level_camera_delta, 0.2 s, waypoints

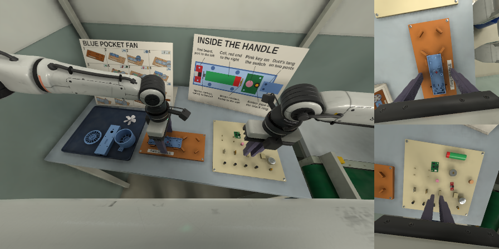R 235 445 184, 0 100 0, 99 -1 -14, 16. L -86 466 247, 0 100 0, -14 0 -99, 90. Base. Head 0 55. Camera 494, 0 82 57, 100 0 0

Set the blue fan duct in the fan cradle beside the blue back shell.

R500500500 L500490500500500500500 B500500500
